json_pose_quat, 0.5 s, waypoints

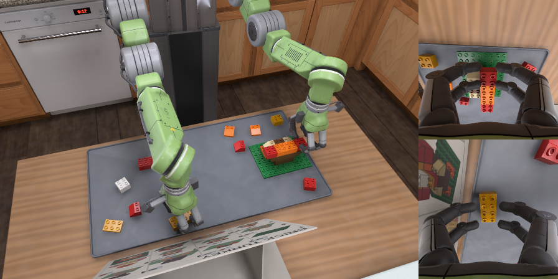R 647 -128 36, 0 0 -100, -93 -37 0, 35, tips 18 -25 131, 18 25 131, -18 25 130, -18 -25 130. L 504 265 75, 0 0 -100, 100 9 0, 22, tips 18 19 131, 18 -19 131, -18 -20 131, -18 21 131. Base. Camera 1042 -136 806, -63 13 -76, 20 98 0
{"right": {"position": [0.647, -0.128, 0.036], "rotation": [0.000, 0.826, -0.563, -0.001], "gripper": 0.035, "thumb": [0.018, -0.025, 0.131], "index": [0.018, 0.025, 0.131], "middle": [-0.018, 0.025, 0.130], "ring": [-0.018, -0.025, 0.130]}, "left": {"position": [0.504, 0.265, 0.075], "rotation": [0.000, -0.675, -0.738, 0.000], "gripper": 0.022, "thumb": [0.018, 0.019, 0.131], "index": [0.018, -0.019, 0.131], "middle": [-0.018, -0.020, 0.131], "ring": [-0.018, 0.021, 0.131]}, "base": [0.000, 0.000, 0.000]}

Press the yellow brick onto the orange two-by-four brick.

{"right": {"position": [0.648, -0.128, 0.033], "index": [0.018, 0.025, 0.130], "middle": [-0.018, 0.026, 0.130]}, "left": {"position": [0.504, 0.266, 0.070], "rotation": [-0.001, -0.675, -0.738, 0.000], "middle": [-0.018, -0.012, 0.127], "ring": [-0.018, 0.012, 0.127]}}
